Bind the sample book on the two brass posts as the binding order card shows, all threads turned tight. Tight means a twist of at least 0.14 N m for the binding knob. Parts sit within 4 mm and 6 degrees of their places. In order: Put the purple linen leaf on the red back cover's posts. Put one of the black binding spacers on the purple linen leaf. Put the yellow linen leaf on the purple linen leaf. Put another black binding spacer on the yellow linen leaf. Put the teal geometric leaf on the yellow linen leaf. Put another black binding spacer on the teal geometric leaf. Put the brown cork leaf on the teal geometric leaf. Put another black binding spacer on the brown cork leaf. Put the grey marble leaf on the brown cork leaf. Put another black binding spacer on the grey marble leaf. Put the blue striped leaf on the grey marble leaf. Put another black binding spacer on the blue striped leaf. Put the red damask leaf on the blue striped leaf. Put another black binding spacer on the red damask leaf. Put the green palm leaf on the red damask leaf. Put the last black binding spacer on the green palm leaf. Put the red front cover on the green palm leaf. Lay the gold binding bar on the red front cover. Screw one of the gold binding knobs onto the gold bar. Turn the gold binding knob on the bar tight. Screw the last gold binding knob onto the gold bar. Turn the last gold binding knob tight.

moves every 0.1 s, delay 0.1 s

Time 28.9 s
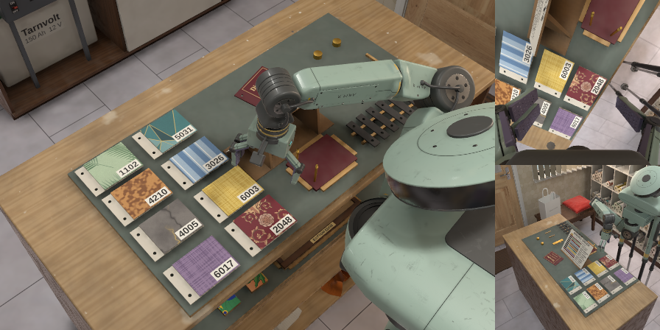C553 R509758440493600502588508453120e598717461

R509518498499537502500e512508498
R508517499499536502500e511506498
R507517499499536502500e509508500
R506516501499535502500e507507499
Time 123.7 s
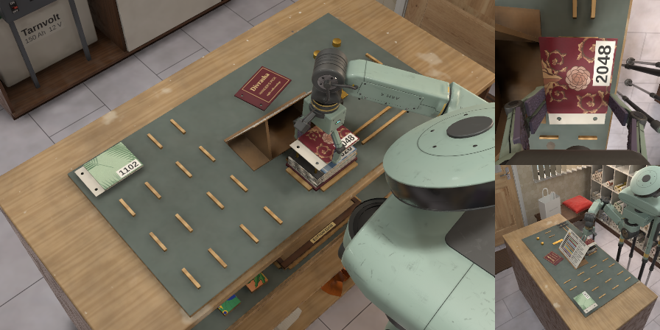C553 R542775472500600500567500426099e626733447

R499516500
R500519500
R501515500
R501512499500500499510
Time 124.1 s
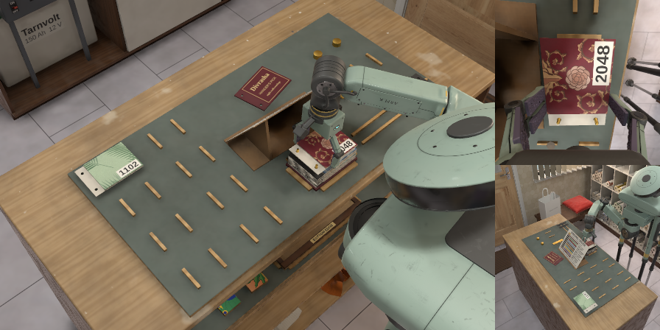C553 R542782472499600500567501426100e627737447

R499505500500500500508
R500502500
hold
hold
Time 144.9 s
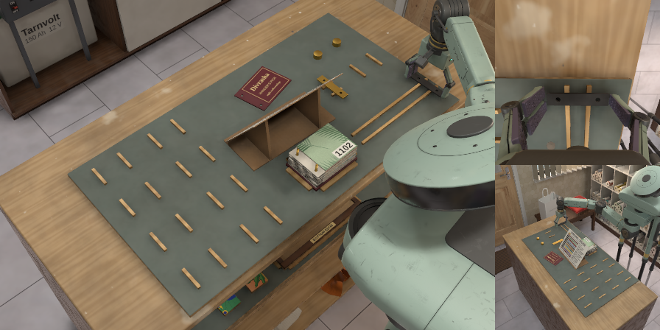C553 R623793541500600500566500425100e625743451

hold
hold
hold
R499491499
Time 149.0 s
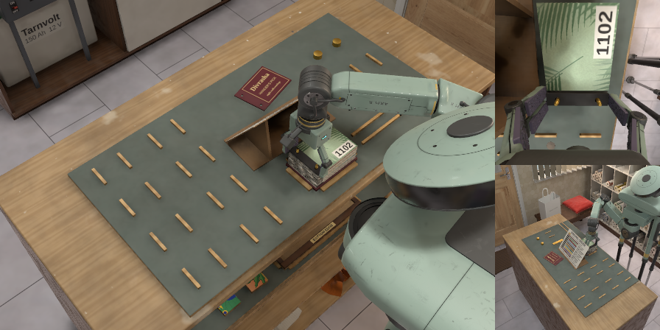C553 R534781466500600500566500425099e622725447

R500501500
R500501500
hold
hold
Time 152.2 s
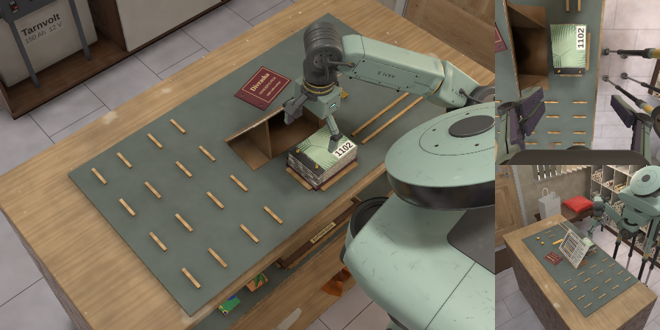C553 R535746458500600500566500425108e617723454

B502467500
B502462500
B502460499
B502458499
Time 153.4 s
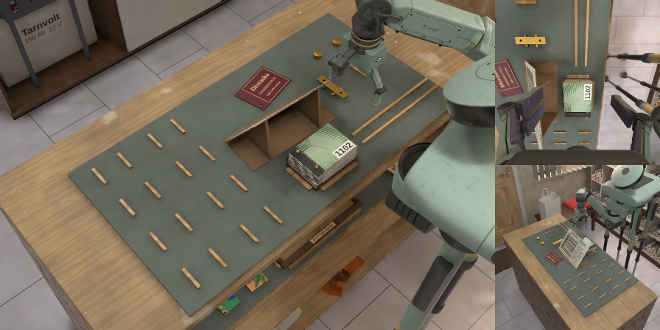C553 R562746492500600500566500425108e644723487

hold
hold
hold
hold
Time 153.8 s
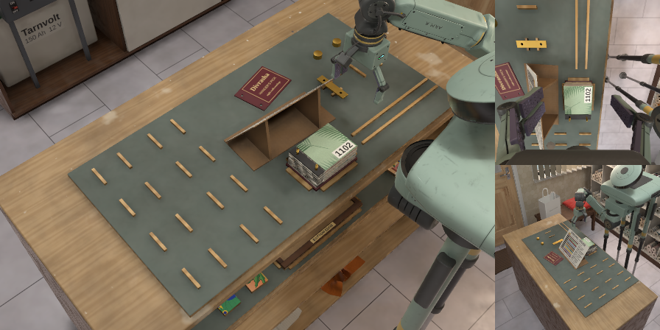C553 R563746493500600500566500425108e645723488

hold
hold
R492500506500499500500e496492499
R483499513e488488503
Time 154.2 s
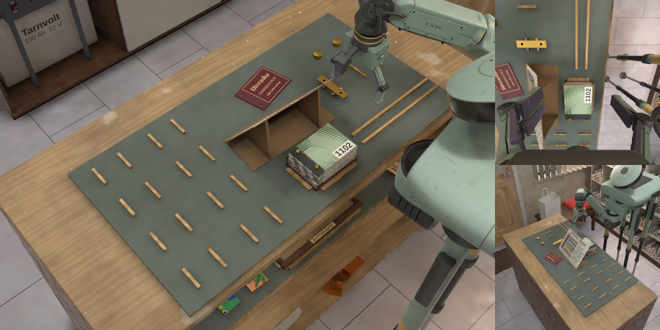C553 R563746493500600500566500425107e645723488

R470497522500497500500e474488513
R460495530500496500500e463490520
R454496535500496500500
R453499536501496500500e456489517
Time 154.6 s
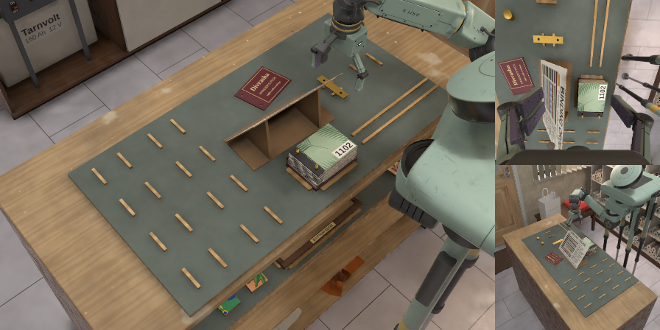C553 R550745503501600499569499428108e635718493

R454507535501495501500e459493515
R457516533501495501500e462501515
R461530530501495501500
R466541527501495501500
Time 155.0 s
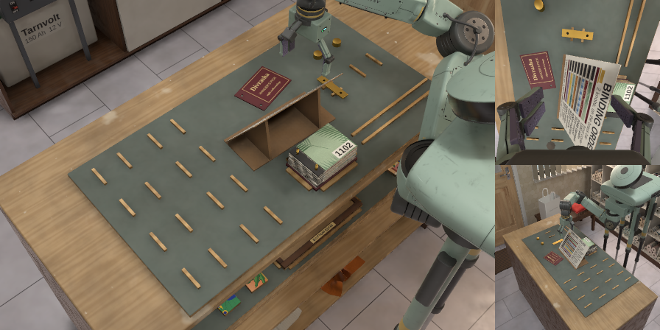C553 R532749517501600499574499433108e618716500

R471546523501496501500
R471548522501496501500
R472548521501495501500
R472549521501495501500
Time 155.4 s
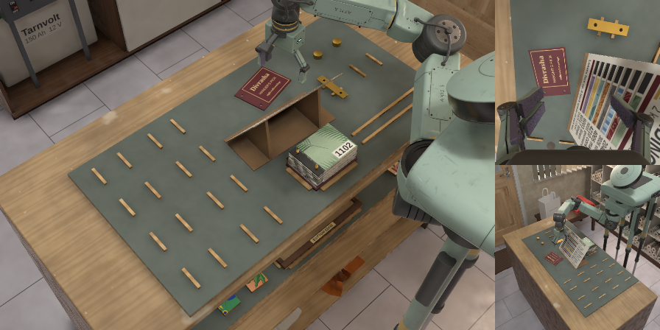C553 R520767527501600499578499437108e607724507

R472548521501496501500
R473546520501496501500
R479537516500496501500
R486525511
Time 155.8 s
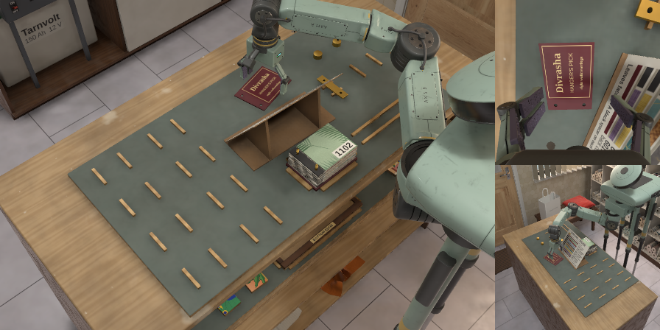C553 R509786535500600500582499442108e597735511

R493512506501499500500
hold
hold
hold
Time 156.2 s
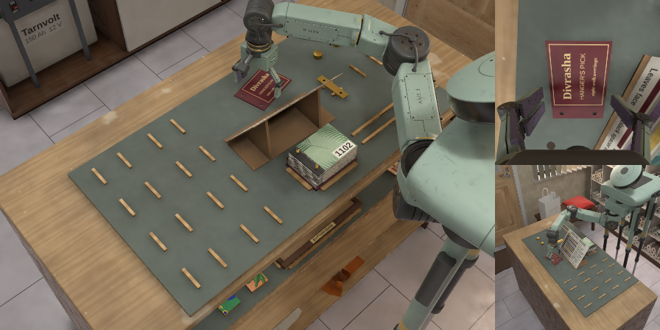C553 R506791537501600500582499443108e592738512

R500506499500500501500
R500512498
R500512499500500501500
R500508500500500500482
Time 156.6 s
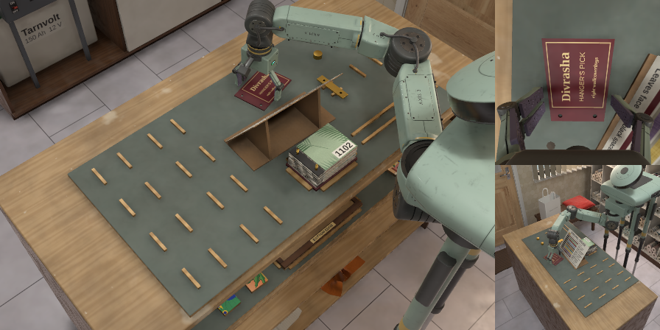C553 R506794537499600500583500444108e594740513

hold
R500501500500500500500
R500499500
hold
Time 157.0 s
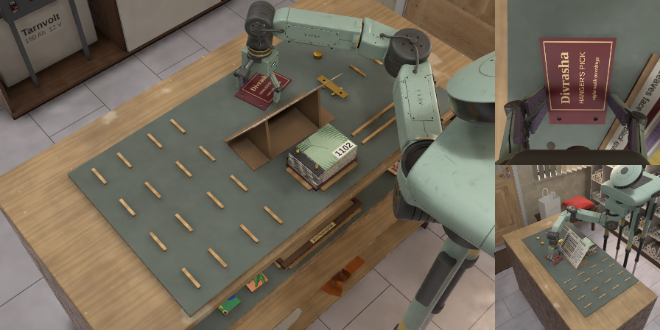C553 R507795537500600500582500443100e594740513

hold
hold
hold
R500492500
R500481499500501501500
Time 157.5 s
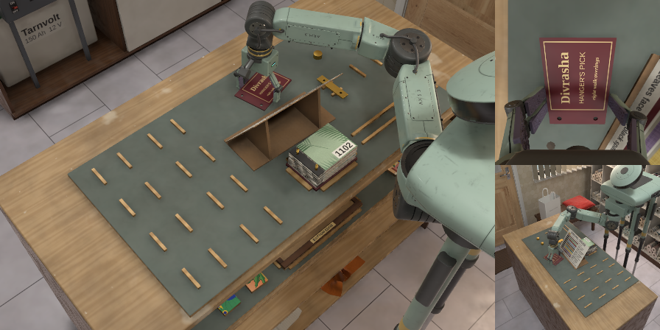C553 R507795537500600500583500444099e594740513

R502464496500502500500
R505452493500503500500
R508447487500503500500
R511449482500503500500
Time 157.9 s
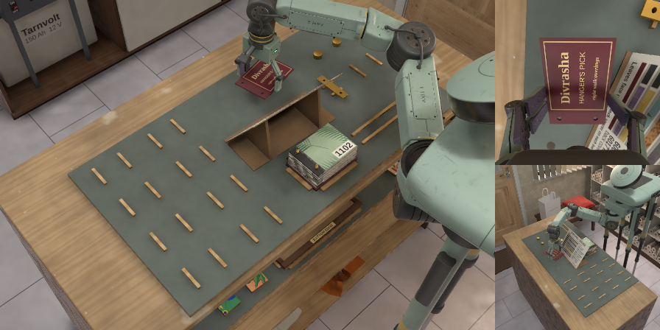C553 R508779535499600500581501441099e594734511

R514449477500503499500
R515452475500503499500
R518454472499503500500
R520459468499503500500
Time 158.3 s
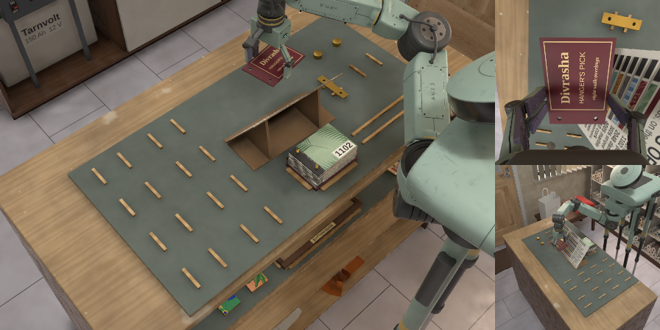C553 R513759525499600501578501438099e598723507

R524464463499503499500
R526471459499503499500
R528481456499503499500
R530488454499503499500
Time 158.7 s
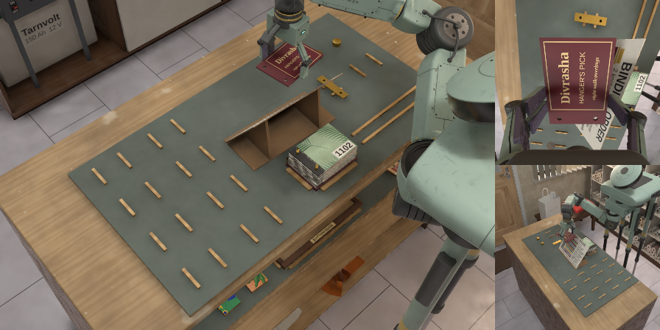C553 R524745508499600501575501434099e610714501

R531494452499503500500
R531497451499503500500e525505495
R531499451499503499500e523508497
R530501453499503499500e520507496
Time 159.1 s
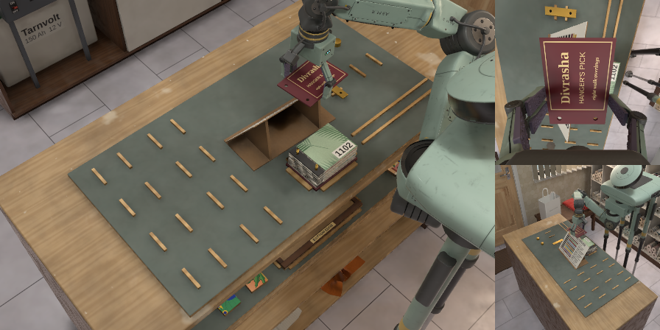C553 R535743490499600501573502431099e619713498

R527509456499504499500e518509498
R523521461498504500500e517512499
R512537474498503499500e513513502
R501549487499503500500
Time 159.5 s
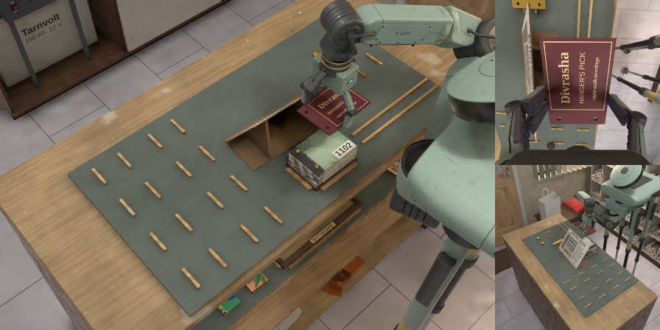C553 R545748473499600501569501428099e626716496

R493554497499503500500e498524513
R491553501499503500500e494526515
R491541502
R493527502
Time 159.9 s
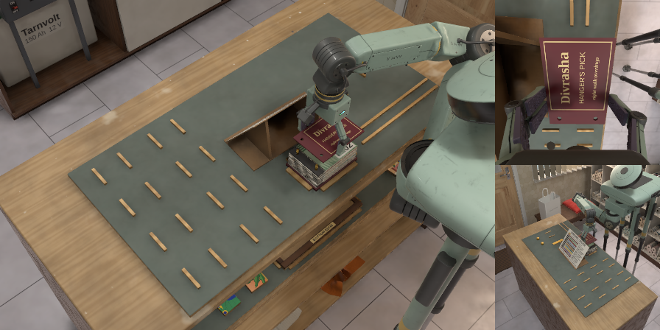C553 R543769472501600500566499425099e627725500

R497513501
hold
R500500500
hold
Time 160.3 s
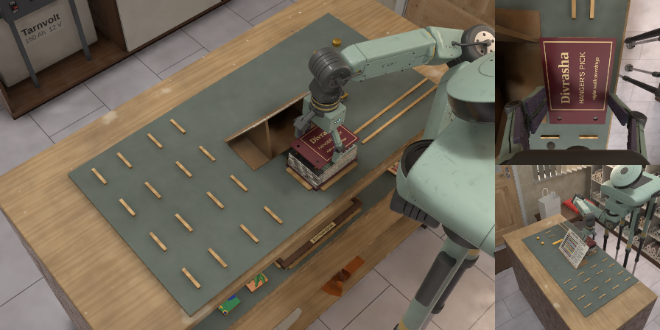C553 R542774472500600500566500425099e626727502

hold
R500501500
R499503500
R499508500
R500512500
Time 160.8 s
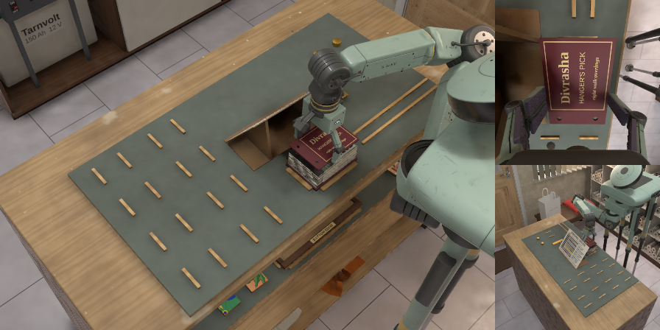C553 R541776472500600500566500425099e625728502

R501513500500499501500
R500510500501499501510
R500506500500500500509
R500503500
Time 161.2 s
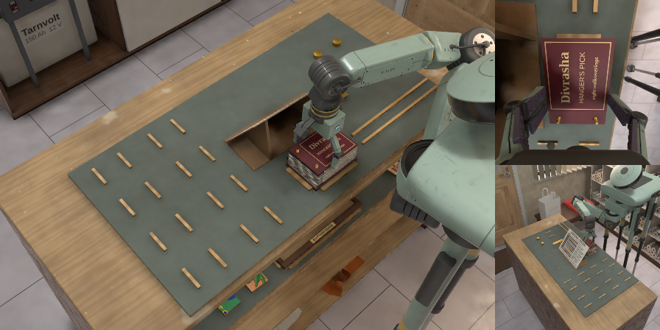C553 R541780472499600501567501425103e626730503

hold
hold
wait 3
R504493504
R510487509
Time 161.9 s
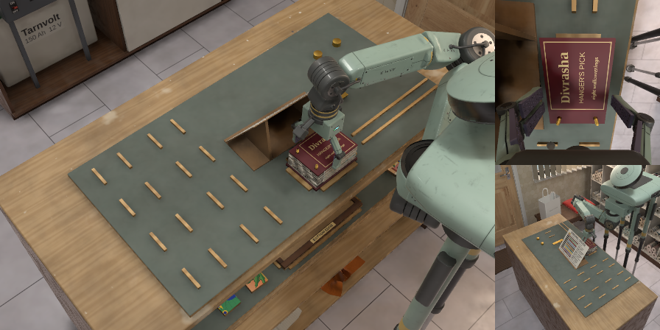C553 R541781472500600500566500425108e626730503

R522485520
R533489530e543506479
R540494537e551505470
R542498539e549501465
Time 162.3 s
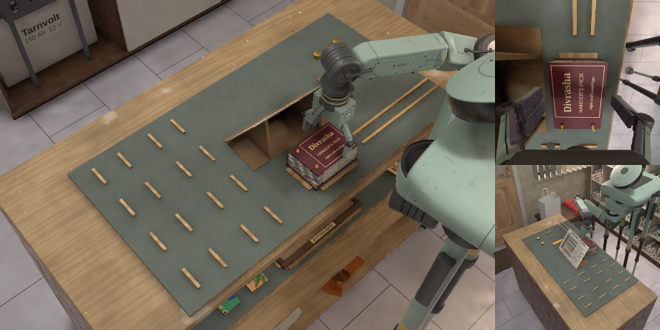C553 R550775480499600500566500425108e637732498

R541502539e541502466
R541503540e537497464
R541504539e532498466
R541503540e525502472
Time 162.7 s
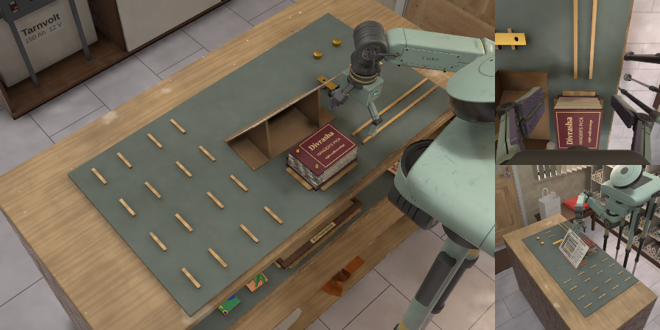C553 R567776496499600499566500425108e655733483

R541503541e520497473
R539504543e514498480
R531504547e505501494
R522505552
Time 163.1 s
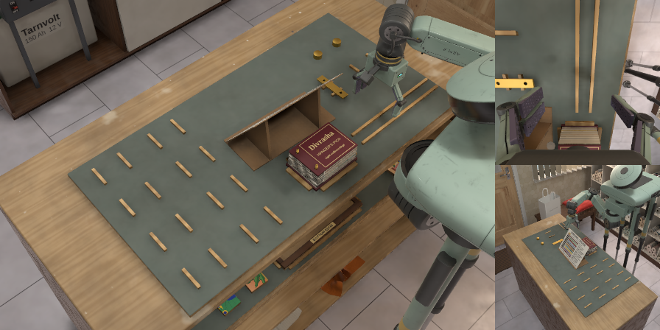C553 R584777512499600499566500425108e663733473

R508505555
R494505554
R480504552
R471504550
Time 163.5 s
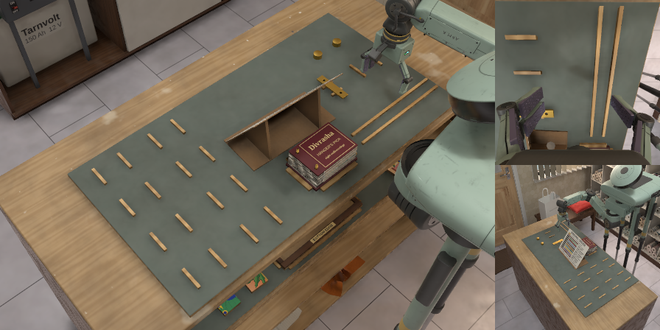C553 R589779534499600499566500425108e659735480

R464504547
R461505543
R458506530502500500500
R458506512
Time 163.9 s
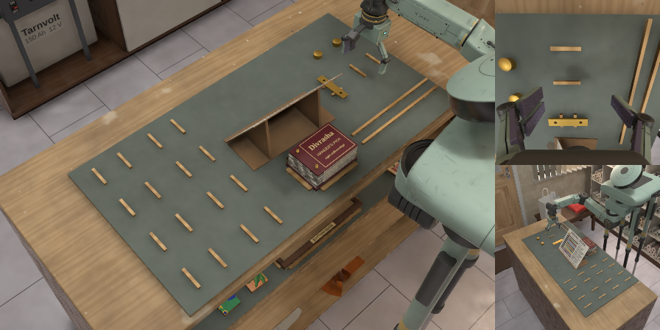C553 R575781555500600499566499425108e640735497

R463506485
R470507464
R477508455
R483509460
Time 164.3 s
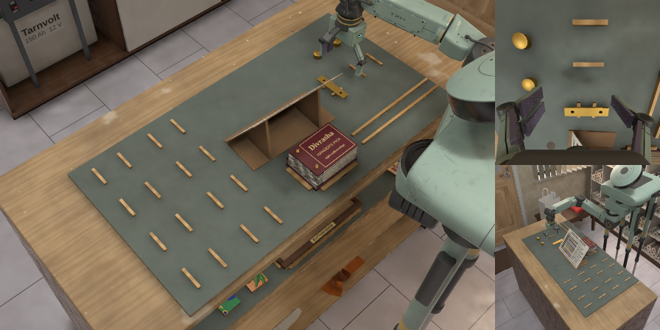C553 R562783550500600500566500425108e636735499

R489513477
R494514494
R497510501
hold
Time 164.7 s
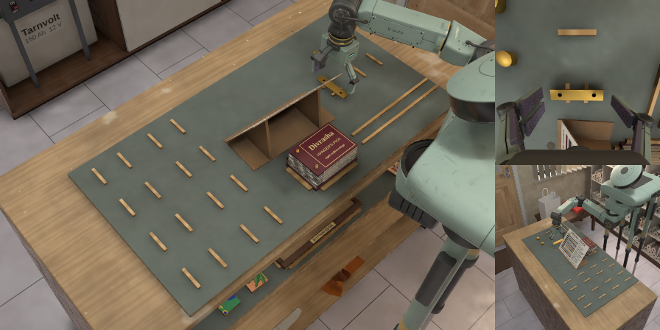C553 R558788540500600501566501425108e638736499

hold
R500500500
R500501500
R500506500
R499510499499500500500
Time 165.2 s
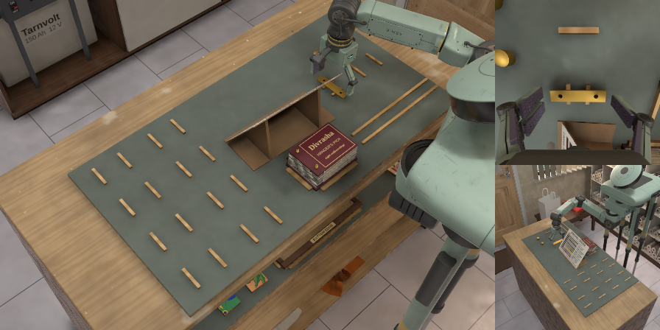C553 R557789540500600500566500425108e638737499

R499511499
R500507500500500500482
hold
hold
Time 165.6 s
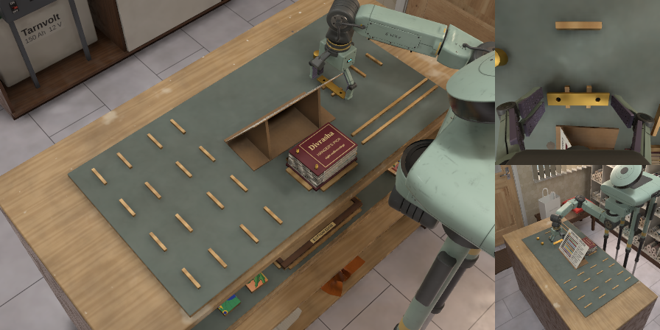C553 R557793539500600500566500425108e638739499

hold
hold
hold
hold
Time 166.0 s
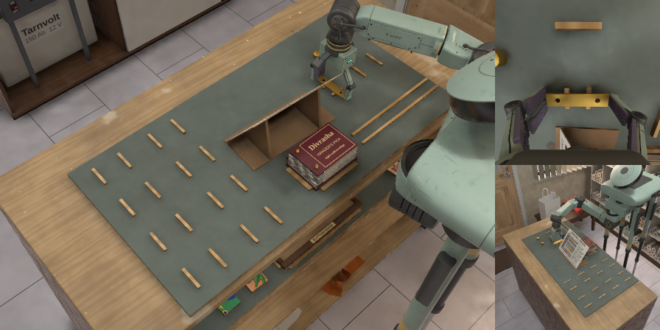C553 R557793540500600500566500425100e638739499

R501491499
R504482498
R516475495
R531476491
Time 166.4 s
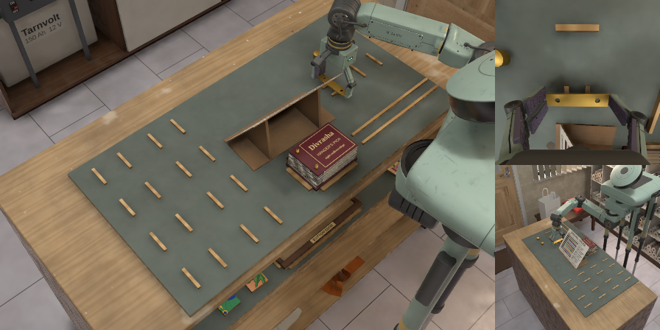C553 R558790539500600500566500425100e638737499

R545482487
R551490484
R551494480
R548493475
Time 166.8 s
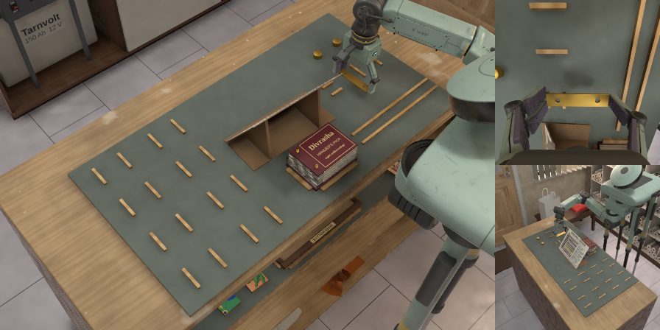C553 R576782533499600500566501425100e655736484

R530492465
R509492458
R486492455
R471493455
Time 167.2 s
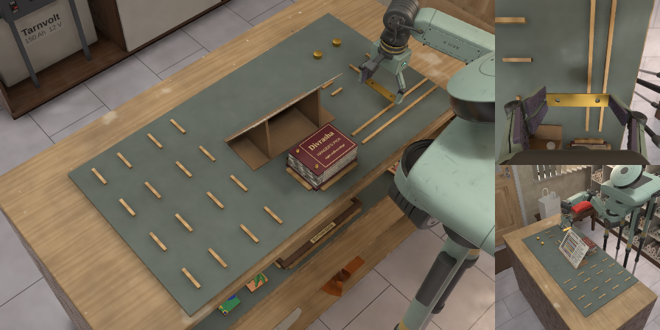C553 R587779521499600501566501425100e663735475

R461494457
R459494458e480481515
R458494459e476477516
R458494458
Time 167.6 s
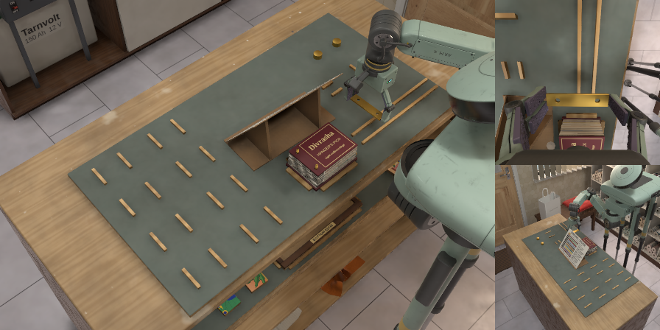C553 R571776501500600500566500425100e656727479

R457494459e468487526
R458494459e463494531
R458494459e456498534
R459495459e451498533
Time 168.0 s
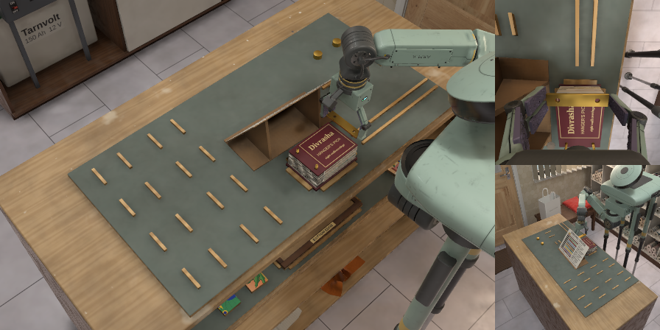C553 R556774487500600500566500425100e646722487

R459497459e444502534
R461499462e444499528
R469504470e453502521
R479506481e466508516
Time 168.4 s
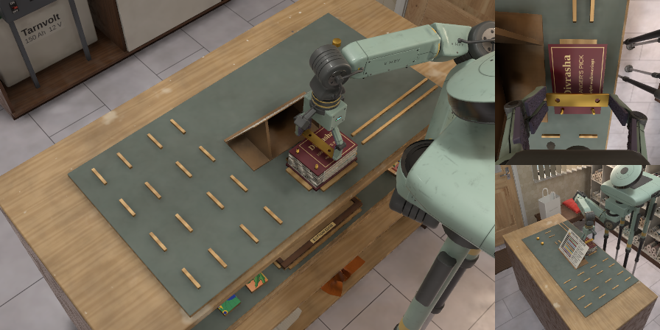C553 R540773471500600500566500425100e625722500

R490505490e482511511
R497502497
R500500500500501500500
hold
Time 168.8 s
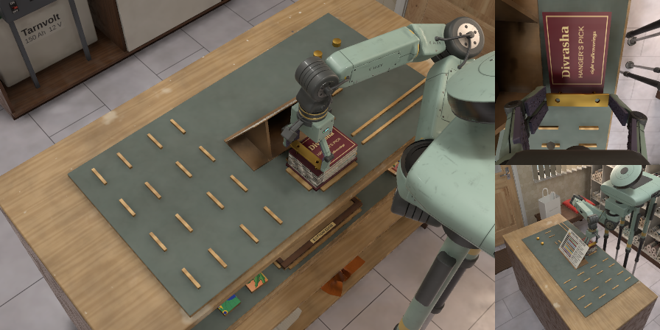C553 R535775466500600500566500425100e616724504

hold
R499502500
R499504500
R499508500500499500500
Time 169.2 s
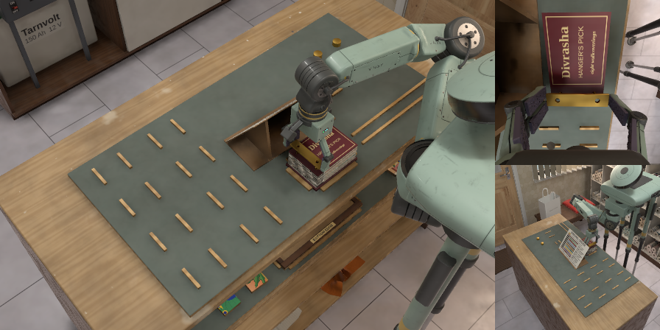C553 R534775466500600500565500424100e615724504

R500510500
R500510500
R500508500500500500510
R500505500500500500508
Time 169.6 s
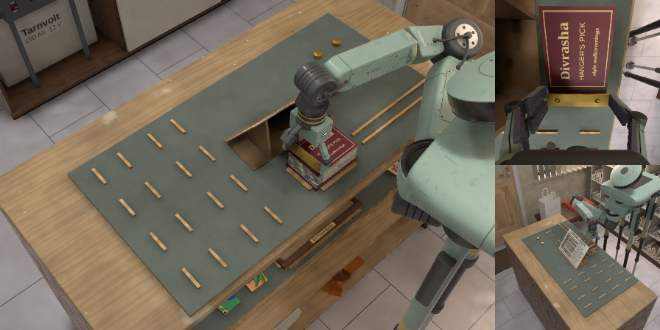C553 R534779466500600500566500425100e615725505

hold
hold
hold
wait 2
R504493504
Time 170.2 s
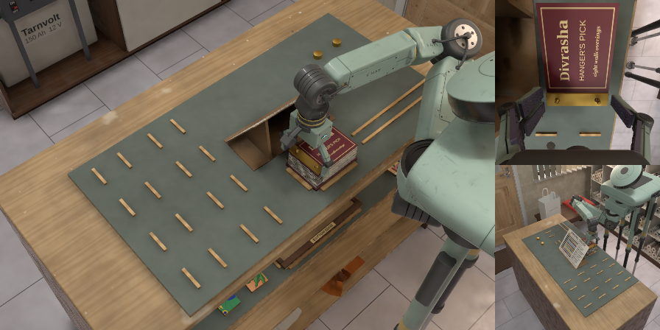C553 R534780466500600500566500425108e615726505

R510487509
R522486520
R533489530500500500460
R541494536500497500460e553523484
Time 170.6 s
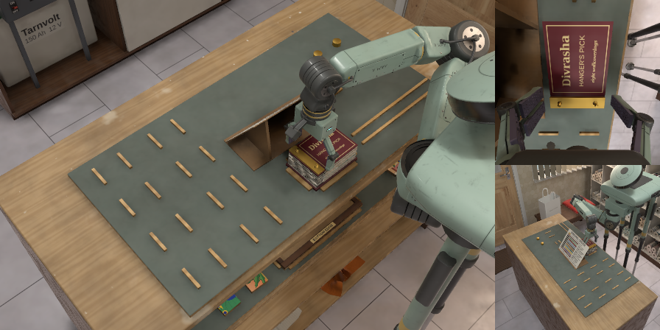C553 R538776470500600500566500425108e621727504

R543499537500493500460e555512473
R543502538500490499500e555501465
R544502538501490499500e550496460
R543503538501490499460e542498462
